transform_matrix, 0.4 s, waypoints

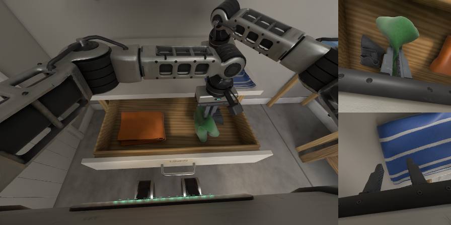R 580 -220 865, 20 -16 -97, -4 -99 15, 48. L 363 -161 820, 0 -5 -100, 0 100 -5, 9. Base. Head -3 54. Camera 113 -4 1187, 58 -3 -81, -5 -100 0
right matrix: 0.978 -0.038 0.204 0.580 -0.005 -0.987 -0.159 -0.220 0.207 0.154 -0.966 0.865; gripper: 0.048
left matrix: -1.000 0.005 -0.003 0.363 0.005 0.999 -0.050 -0.161 0.003 -0.050 -0.999 0.820; gripper: 0.009
base: 0.000 0.000 0.000
head: -0.051 0.950

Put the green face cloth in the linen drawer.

right matrix: 0.978 -0.038 0.204 0.580 -0.005 -0.987 -0.159 -0.220 0.207 0.155 -0.966 0.865
left matrix: -1.000 0.000 -0.007 0.364 0.003 0.940 -0.342 -0.087 0.007 -0.342 -0.940 0.749; gripper: 0.005
head: -0.052 0.949
